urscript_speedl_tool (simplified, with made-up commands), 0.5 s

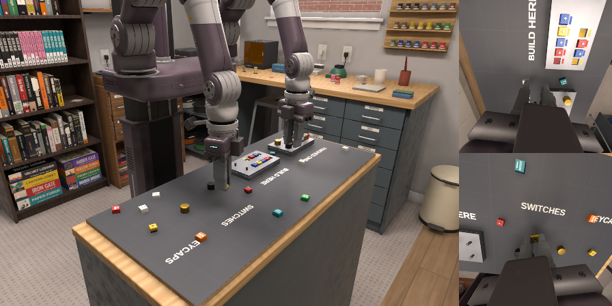R -14 368 680, 0 100 -1, -35 -1 -94, 14. L 192 355 917, 0 100 0, -65 1 76, 24. Base. Camera 1283, 0 40 92, 100 -1 0

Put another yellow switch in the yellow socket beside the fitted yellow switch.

right: speedl(in_tool([0.006, -0.283, 0.000, -0.01, 0.00, -1.52]), a=5)
right: rq_move(255)
left: speedl(in_tool([-0.030, -0.017, -0.001, 0.00, -0.01, 0.06]), a=5)
left: rq_move(189)
set_base([0.000, 0.000, 0.000])
